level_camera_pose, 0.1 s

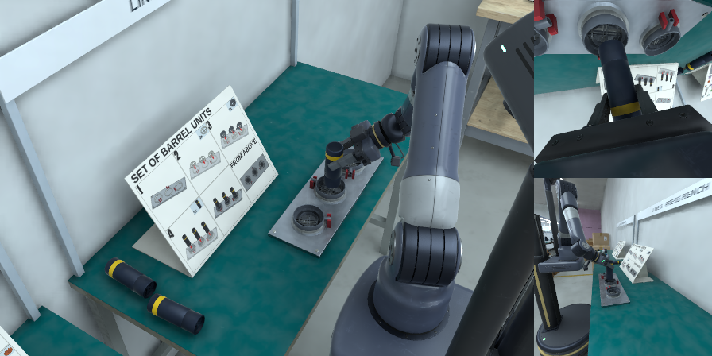R 163 925 1040, -81 58 2, -2 1 -100, 44. Base. Camera 1069, -1 69 72, 100 1 0
R541731510419558502498501400044 B500500500

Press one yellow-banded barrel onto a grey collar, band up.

R542733511418558503498502400032
